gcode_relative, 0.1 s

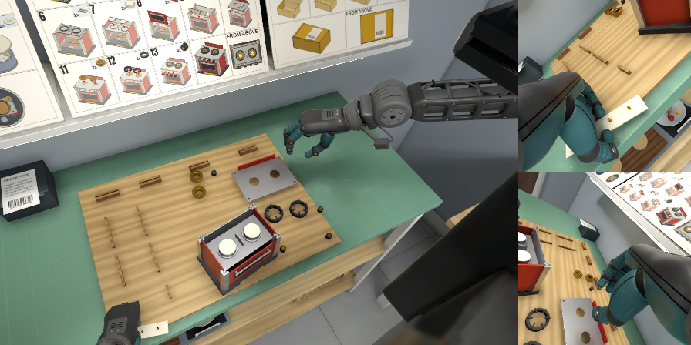R 471 -190 216, 18 20 -96, 62 74 27, 30, tips 15 24 124, 24 69 125, 6 69 125, -10 40 66. L 361 289 4, 3 -1 -100, -93 36 -3, 13, tips 17 -24 107, 18 -61 107, 6 -44 71, -10 -40 63. Base. Camera 113 222 798, 47 -39 -79, -55 -83 9

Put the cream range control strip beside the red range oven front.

T1 G91 G1 X0.0 Y0.0 Z0.0 A0.0 B0.0 C0.0 S29.7
T2 G91 G1 X0.0 Y0.0 Z0.0 A0.0 B0.0 C0.0 S0.0
